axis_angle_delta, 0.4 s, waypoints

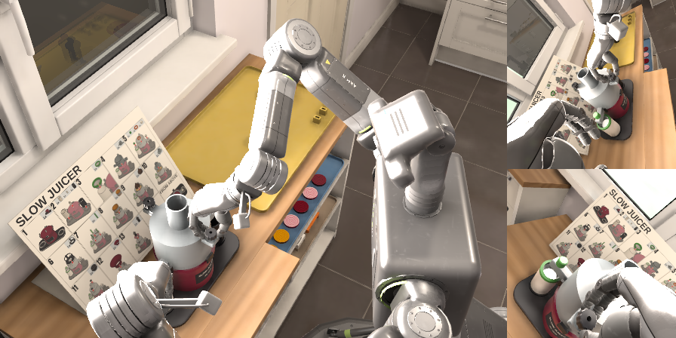R 433 7 1020, 0 1 -100, 100 -7 0, 17, tips 11 31 124, 24 64 125, 6 62 124, -10 42 56, -22 42 51. L 460 261 1153, 0 -1 -100, -20 98 -1, 32, tips 15 -23 124, 24 -70 125, 6 -70 125, -10 -40 66, -22 -39 59. Base. Camera 261 667 1957, 8 -67 -74, -99 -13 0

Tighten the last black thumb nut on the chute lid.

right position: 0.0 0.1 0.1; rotation: -0.02 0.00 -1.00 40.3; gripper: 0.2; thumb: 1.0 2.1 -0.7; index: -0.3 -1.0 -0.3; middle: -0.1 -0.8 -0.3; ring: 0.0 0.0 0.0; little: 0.0 0.0 0.0
left position: 0.0 0.1 0.0; gripper: 3.2; thumb: 0.0 0.0 0.0; index: 0.0 0.0 0.0; ring: 0.0 0.0 0.0; little: 0.1 0.0 -0.1
base: 0.0 0.0 0.0
